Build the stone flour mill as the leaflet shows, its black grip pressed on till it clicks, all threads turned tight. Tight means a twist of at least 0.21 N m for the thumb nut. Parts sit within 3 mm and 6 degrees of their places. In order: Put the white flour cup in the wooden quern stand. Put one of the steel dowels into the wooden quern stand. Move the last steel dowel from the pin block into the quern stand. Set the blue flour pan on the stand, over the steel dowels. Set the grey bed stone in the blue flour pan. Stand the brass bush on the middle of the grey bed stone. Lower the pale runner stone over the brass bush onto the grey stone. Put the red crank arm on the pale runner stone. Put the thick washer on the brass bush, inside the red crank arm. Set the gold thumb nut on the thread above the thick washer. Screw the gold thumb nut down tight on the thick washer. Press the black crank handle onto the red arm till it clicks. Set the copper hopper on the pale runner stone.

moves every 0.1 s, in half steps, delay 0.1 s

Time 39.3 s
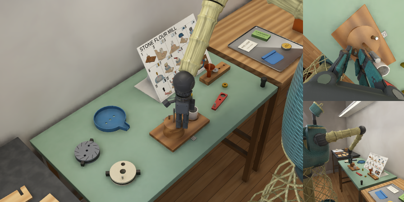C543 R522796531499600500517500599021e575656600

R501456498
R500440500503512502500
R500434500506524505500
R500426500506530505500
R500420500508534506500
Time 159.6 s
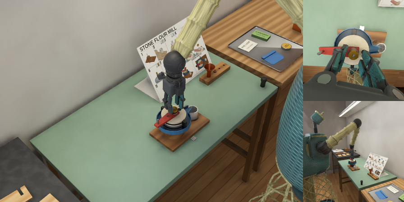C543 R512774537497600501583502555042e583631586

R517470497509458525500e538450483
R528480496511454529500
R534486493512458528500
R532490495514464524500
R524494495512474517500
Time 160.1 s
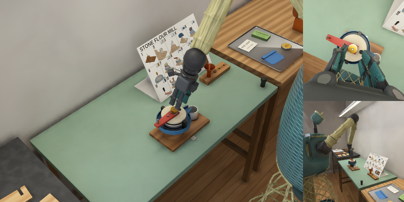C543 R520768535470595505552512585042e592616578

R514498497507482510500
R507500501503490506500
hold
hold
hold
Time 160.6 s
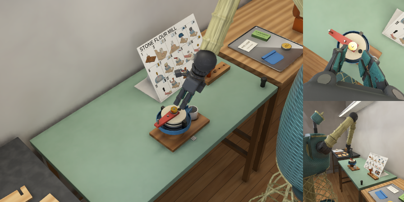C543 R522768535466594505546512588042e593615578

hold
hold
B493500492
B478500475
R507496498 B464501458
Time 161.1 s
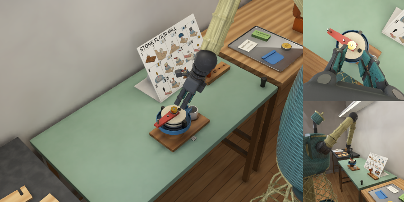C543 R526769538467594506549511586042e601615577

B456502448
B455502448
B461502458
B476501474
hold
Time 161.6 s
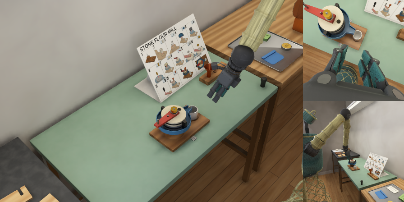C543 R561768544467594512563512577042e639615573

R492504502
R496502500
hold
hold
hold
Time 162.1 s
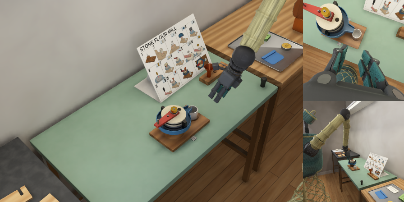C543 R560768544468594512563512577042e638615572

hold
hold
hold
R518500513502502497500
R536502534503506495500
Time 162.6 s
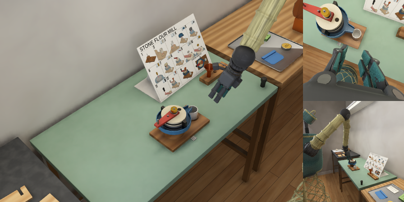C543 R561768545469594513563510577042e639615572

R557506552504510493500
R575510565505512491500
R582514572504514493500
R580518573503514495500e558504536
R580524573501512498500e564512542
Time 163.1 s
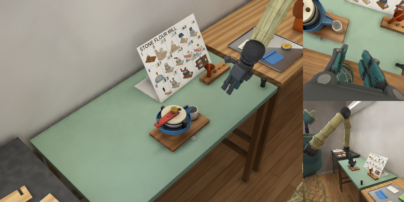C543 R580771563476595519572505569042e652615580

R578526572500512500500e572520551
R579530570498512499500
R579532570497512501512
R577534569499512502500
R576536568499512502500
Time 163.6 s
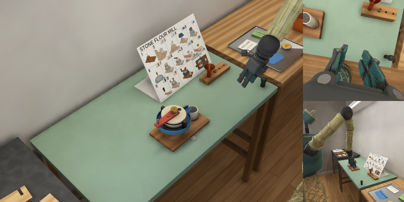C543 R602780583477595519579507561055e675623595

R576538568500512500500
R576538568501512498500
R574540567502512497500
R570542565505512496500e552534523
R565540559506512494500
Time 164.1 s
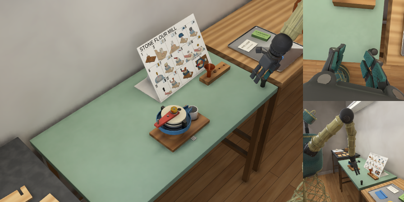C543 R623791602480595522585506552054e696634604

R554534550507512493500
R539524536506508494500
R522514521505504496500
R511506509
hold
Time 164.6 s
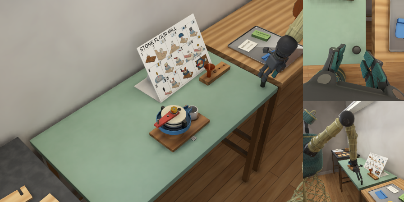C543 R633798610485595527588500547054e701639607

hold
hold
hold
hold
R501514510
R502528520
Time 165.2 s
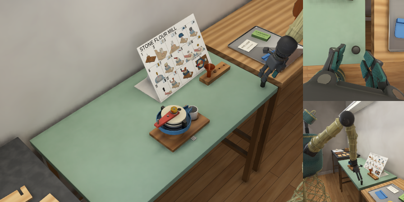C543 R633799611485595527588500547054e700640608

R499540521500502500500
R495542516
R495534511
R497520505
R499510502
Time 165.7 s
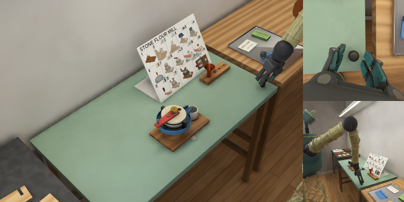C543 R632808615486595527589500546054e699649613

hold
hold
R498498499500500500460
R498498499500500500460
R499498497500500500460
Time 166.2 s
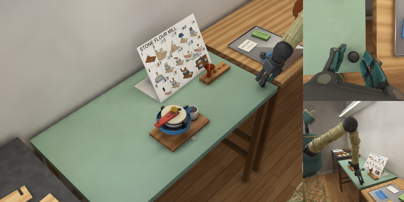C543 R632809616486595527589500546031e699649613

R501500498500500500469
hold
hold
hold
R486484489499496502500
R470466477496492502500e473464483
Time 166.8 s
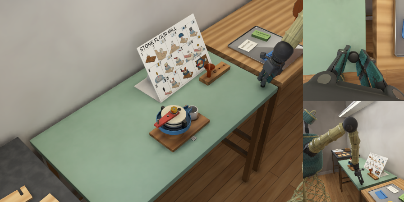C543 R631807615485595527588501547028e699649612

R452448463495488504500e459444472
R438436452495484504500e454434464
R431432448495484504500e451432458
R429434447495484504500e444432454
R428436446497482505500e439434450
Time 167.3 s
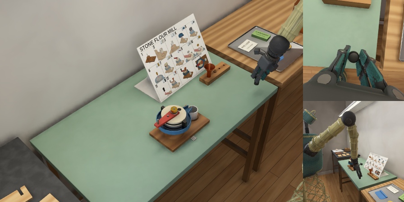C543 R617793604479595521582506557028e686632602

R424438444498484503500e436436448
R424444441499484502500e430442442
R424448441501484503500e425444435
R421450442502484501500e421444430
R419452441503484499500e416448422
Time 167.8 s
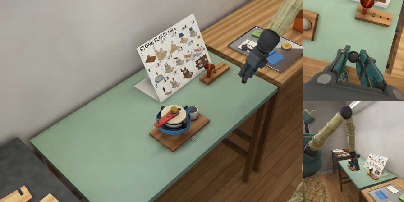C543 R596777588473595517572508569028e666615585

R419456441503484499500e413452413
R419460438503486499500
R417466437504486498500
R417470437504484498500
R416472438504484498500
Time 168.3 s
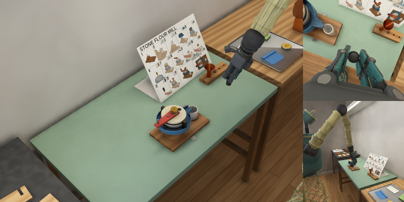C543 R571766569473595516560503580028e643605561

R416474438504486498500
R416478438503486499500
R413482435503484499500
R412486434503484499500
R412490434503484499500
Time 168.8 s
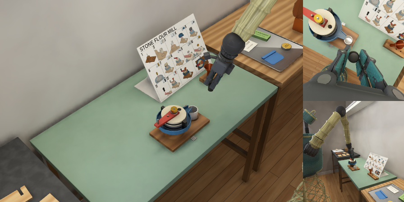C543 R550760553473595516550499587028e632608557

R412494434501484498500e446528488
R413496435501484498500e445530487
R412502434501484498500
R412506434500484500500
R413512435499484502500
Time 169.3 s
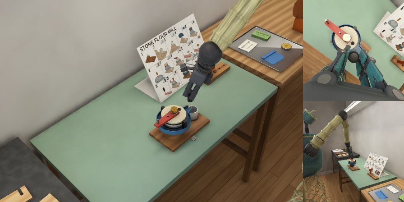C543 R525759535473595514536497593028e616618555

R416516438498484503500
R424518444496486502500
R437518454496488502500e455540489
R454514467498492503500e468528487
R472508478498494503500e481518493
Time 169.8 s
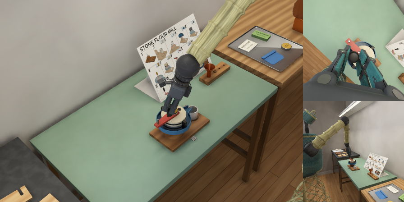C543 R505764520471595508524499597028e603629552

R487504490e492508497
Re498502499
R502500501
hold
hold
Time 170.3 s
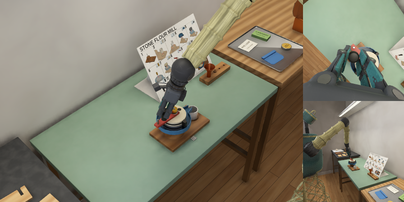C543 R502765518470595507522500597028e602630551

hold
R497500501
R494500501
R492500502
R489502503
R489502503
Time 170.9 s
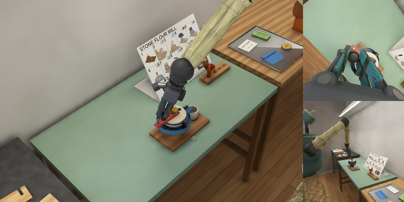C543 R501765518470595507522500597028e601632552

R490502501
R490500501
R490500501
R489500503
R489502503
